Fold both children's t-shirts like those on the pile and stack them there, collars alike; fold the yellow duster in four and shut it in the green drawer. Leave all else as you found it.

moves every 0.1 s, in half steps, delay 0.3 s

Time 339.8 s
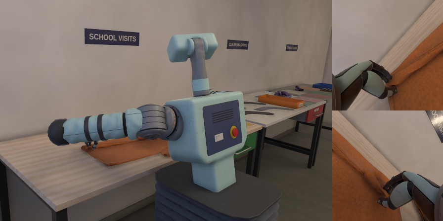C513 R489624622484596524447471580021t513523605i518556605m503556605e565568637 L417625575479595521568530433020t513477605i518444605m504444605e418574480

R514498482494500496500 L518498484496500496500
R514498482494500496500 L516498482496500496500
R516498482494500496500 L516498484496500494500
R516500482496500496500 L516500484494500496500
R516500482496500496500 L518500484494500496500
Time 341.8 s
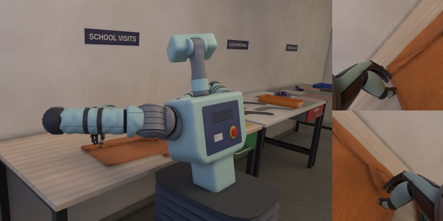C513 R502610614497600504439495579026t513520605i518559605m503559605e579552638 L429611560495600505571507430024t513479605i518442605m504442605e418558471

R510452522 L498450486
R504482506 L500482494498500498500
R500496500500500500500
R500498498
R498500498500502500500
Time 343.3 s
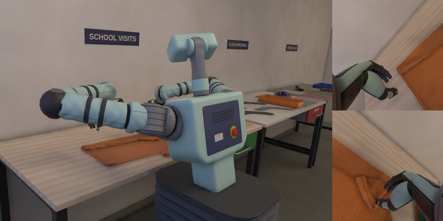C513 R489610624508598482459520589028t513519605i518560605m503560605e565551637 L428593554500600500571500429026t513480605i518441605m504442605e419548466

R500530494
R502526492
R502514484
R503504474
R503498470
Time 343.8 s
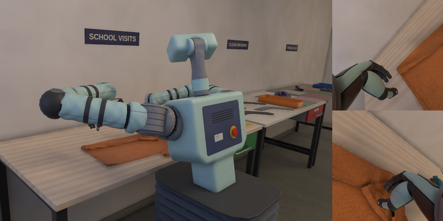C513 R482621623507597476473525593028t513519605i518560605m503560605e555558636 L428593554500600500571500429026t513480605i518441605m504442605e419548466

R505496470
R505498472
R505498470
R505498472
R505498474
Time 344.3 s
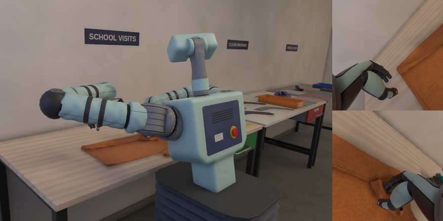C513 R482623617507597476472525593028t513519605i518560605m503560605e553558635 L428593554500600500571500429026t513480605i518441605m504442605e419548466

R504498476
R504500476
R507500474
R507500474
R504500476
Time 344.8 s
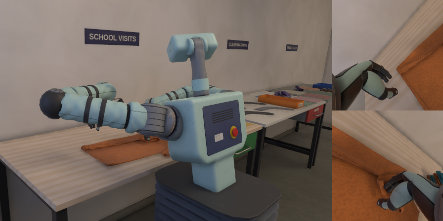C513 R483624610507597476472525593028t513519605i518560605m503560605e550558634 L428593554500600500571500429026t513480605i518441605m504442605e419548466

R506494478500498500500
R522476492504492502500
R540456507510484502500
R548448513512482504500
R546446515512480504500
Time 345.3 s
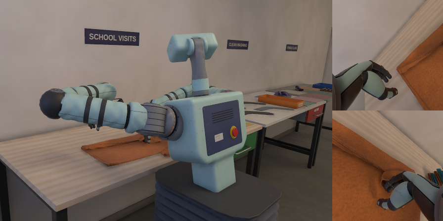C513 R484624603507597476472525593028t513519605i518560605m503560605e547557633 L428593554500600500571500429026t513480605i518441605m504442605e419548466

R542444521510480502500
R538444525506480502500
R535444527504478502500
R535442527504478502500
R535442529506480502500
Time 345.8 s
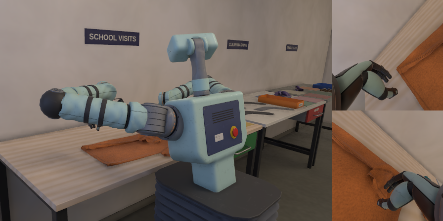C513 R496609608506599488453513587028t513519605i518560605m503560605e566547637 L428593554500600500571500429026t513480605i518441605m504442605e419548466

R533446527506482502500
R520466514502488502500
hold
hold
R500498498
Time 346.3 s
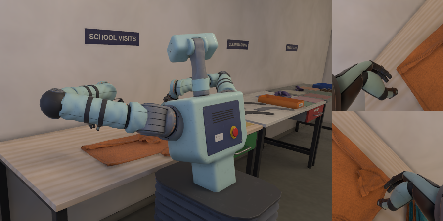C513 R504596615505600494438508578028t513519605i518560605m503560605e583542636 L428593554500600500571500429026t513480605i518441605m504442605e419548466

B499500500
B491501500
B477502499
R508492492502500500500 B463503499
B453504499
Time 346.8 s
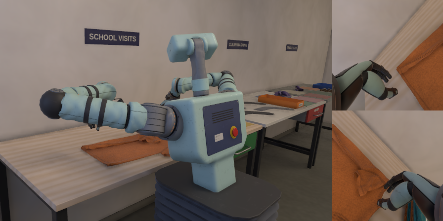C513 R505595616505600493437508577028t513519605i518560605m503560605e586542634 L428593554500600500571500429026t513480605i518441605m504442605e420548465

B448504499
R500498498 B450504499
B460503499
B473502499
B488501500
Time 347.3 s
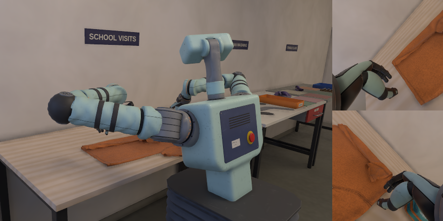C513 R520594599505600494437508577028t513519605i518560605m503560605e599541619 L442593538500600500571500429026t513480605i518441605m504442605e433547450

hold
hold
hold
hold
hold
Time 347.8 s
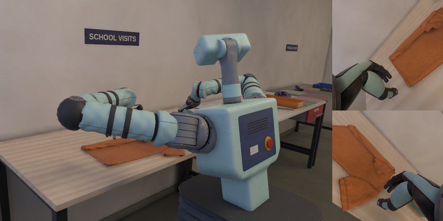C513 R527595591506600494437508577028t513519605i518560605m503560605e607542610 L450594530500600500570500429026t513480605i518441605m504442605e441548442

hold
hold
hold
hold
R492526482504510502500i500499500m500499500 L498528510
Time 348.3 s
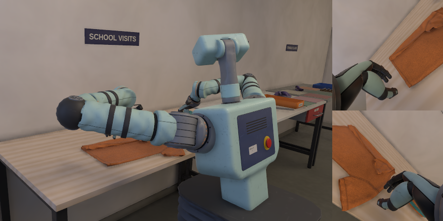C513 R528594590505600494437508577028t513519605i518560605m503560605e607542610 L450593529500600500570500429026t513480605i518441605m504442605e441548442

R483556468506522504500 L494560522
R477568466506526504500 L487574526
R477568464506526504500 L487574528
R477566462506526504500 L489570528
R481564466506524504500 L494568524
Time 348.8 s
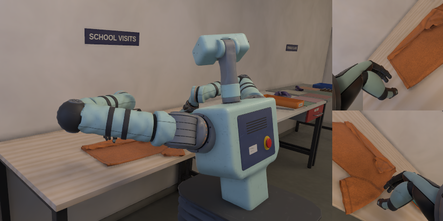C513 R525603587503600496446505584027t513519605i518559605m503559605e594546611 L449602533500600500570500429026t513480605i518441605m504442605e440554446

R488558478504514502500 L498562516
R494550490 L500552508
R500534498 L502536502
R502522500 L502522498
R502516498 L502516498
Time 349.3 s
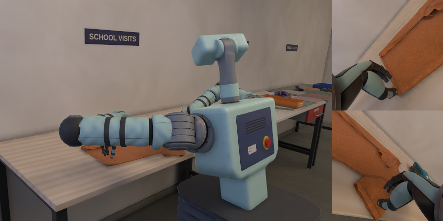C513 R520620579500600500462500593027t513519605i518559605m503559605e576554610 L446620539500600499570499429026t513480605i518441605m504442605e439565452

R502514498 L502514500
R502506498 L502508500
hold
R502502500 Lm500499501
Rm501501500
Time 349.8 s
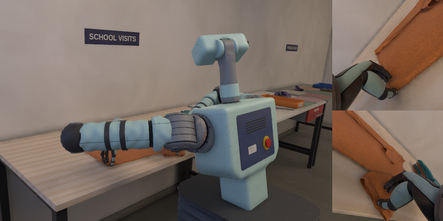C513 R519628579500600500462500593027t513519605i518559605m503559605e575559609 L446628539500600500570500429026t513480605i518442605m504442605e440570452

Rt500503500i500498500m501498500 Lt500496500i500502501m500501501
Rt500505500i500496500m500496500 L500500500t500495500i500504500m500504500
R500500502 L498500502t500495500i500505500m500505500
R500500504t500505500i500495500m500496500 Lt500495500i500506500m500505500
R500502504t500505500i500495500m500496500 L500500500t500496500i500505500m500504500
R500502504i500495500m500496500 L500500500t500496500i500505500m500504500
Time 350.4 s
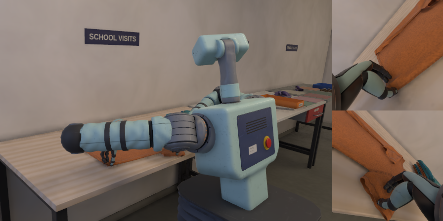C513 R519628579500600500462500593022t513521605i518557605m504557605e575560609 L446628539500600500570500429020t513476605i518444605m504444605e440570452

R500500504t500505500i500495500m500496500 L500502502t500495500i500506500m500504500
R500502504t500505500i500495500m500496500 L498500502t500495500i500506500m500504500
R500502504t500505500i500495500m500496500 Lt500495500i500506500m500504501
R500502504t500506500i500495500m500496500 L500502502t500495500i500507500m500504501
Rt501506500i500494500m500496501 L500502502t500494500i500507499m500505500
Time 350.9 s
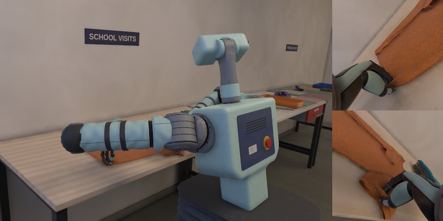C513 R519628580500600500462500593012t512526605i518551605m503551605e576560610 L445628540500600500571500429009t513471605i518450606m504450605e440570453

R502502502t501507499i500494499m500495500 L500502500t500492499i500507498m500506499
Rt501508499i500493498m500495500 Lt500497499m500506500
Rt500505499i500494498m500494499 Lt500493498i500504499m500502499
Rt500503499m500494499 Lt501486496i499507498m500503498
Rt501506498i499498499m500498499 Lt501479493i498511496m500504497
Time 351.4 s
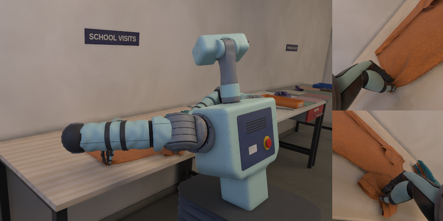C513 R518628581500600500462500593001t512531605i518544606m503545606e576560610 L445628541500600500570500429001t513469606i518456606m503456606e440570453

Rt501513496i499494498m501497498 Lt502476491i498513494m501506497
R498486502498496500500t502520493i498491496m501495497 L500496500498498498500m501506497
R494458508492488498500t502522492i499488495m501494497 L498486500494498494500
R488436516490482496500i499488495 L498476502492500492500i500514494
R480428524490480496500 L496470506492500492500
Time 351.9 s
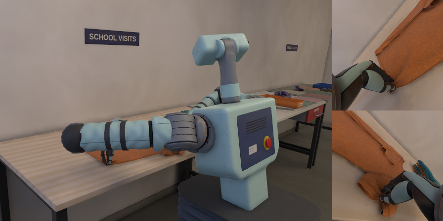C513 R518627581500600500462500592000t512531605i518543606m504543606e577559610 L445628540500600500571500429000t512469606i516457606m504456606e440570453

R471430533490480494500 L492470510492500492500
R463438543490480494500t501521492m500493497 L490472514492500492500
R467456535492484496500 L492480510494500494500
R486480516i496488495
L500496500
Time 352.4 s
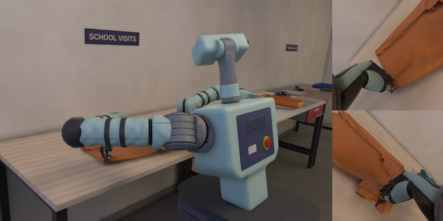C513 R513612587505600492448509585000t513533605i521543606m504543606e584551611 L443622542507600493571490430000t513468606i518457606m504455606e439566456

R502496498t501521492i495487494m500493496
hold
Ri494488495
Rt502521492m500492496
hold
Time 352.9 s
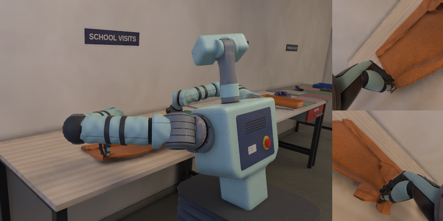C513 R509607591508599489443513581000t513533605i523541605m504542606e586549611 L442620543510599491570487430000t513468606i518457606m504455606e439564458

hold
Rt503521492i497487494
hold
hold
hold
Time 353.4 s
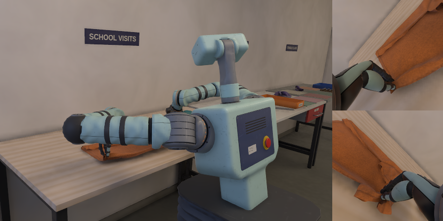C513 R509607591508599489443513581000t511534605i518543606m503543606e586549611 L442620543510599491570487430000t513468606i518457606m504455606e439564458

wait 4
R498494504500498500500 L500496500
R480480524496492498500 L494488506496500496500
R459466547492484494500 L488480514492500494500
R447470559492480494500 L484482518492500494500
R443484561492480494500 L482490520492500494500
